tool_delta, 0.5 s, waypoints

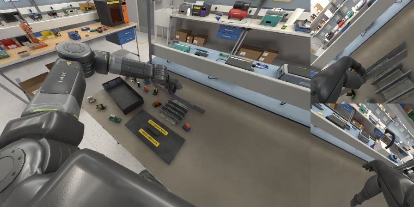R 534 247 107, 0 100 0, 79 0 62, 96, tips 15 -12 123, 21 106 124, 4 106 125, -13 107 122, -28 104 102. L 101 458 476, 4 100 5, -66 6 -75, 0, tips 15 -40 124, 24 -53 126, 7 -53 124, -10 -43 56, -22 -42 51. Base. Head 23 49. Camera 1422, -1 76 65, 100 1 0

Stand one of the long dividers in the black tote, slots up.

R501499500 L316585496502499511501t502484494i497509497m499506497r500500500l500500500 B500500500
